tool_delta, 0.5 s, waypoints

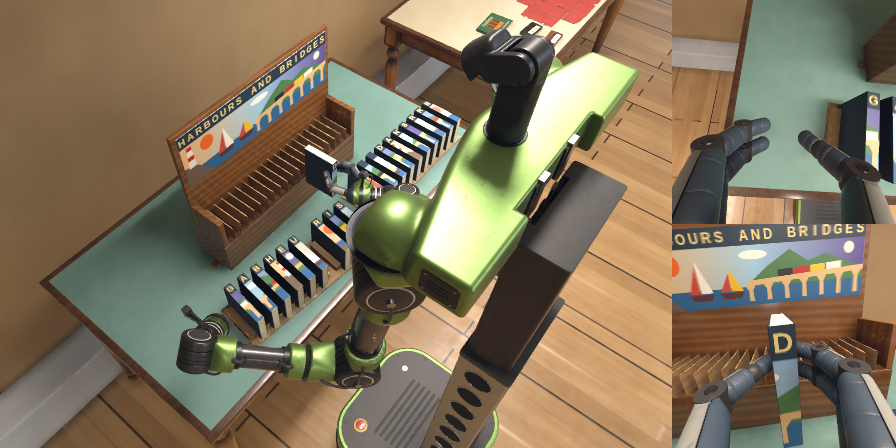R -11 1246 1119, -73 -4 69, 69 0 73, 18, tips 0 -18 144, 12 18 146, -12 17 146. L -332 1298 616, -39 86 32, 63 0 77, 30, tips 0 24 145, 12 -23 147, -12 -23 147. Base. Camera 1480, 0 80 60, 100 0 0

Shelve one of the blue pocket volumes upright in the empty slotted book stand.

R497491575497500500485t500520492i500482493m500483493 L500500500500500500501t500500500i500500500m500500500 B500500500
